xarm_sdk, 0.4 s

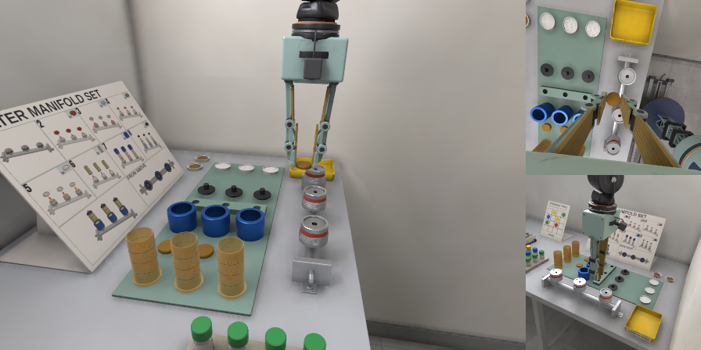R 579 -370 143, 1 2 -100, -100 -1 -1, 35. Camera 582 267 389, 13 -90 -43, -99 -15 2
arm.set_servo_cartesian([579.3, -370.3, 142.6, -179.5, 0.9, -89.4])
arm.set_gripper_position(168)

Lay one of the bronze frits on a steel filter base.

arm.set_servo_cartesian([551.8, -426.0, 128.9, -180.0, 0.1, -89.4])
arm.set_gripper_position(152)
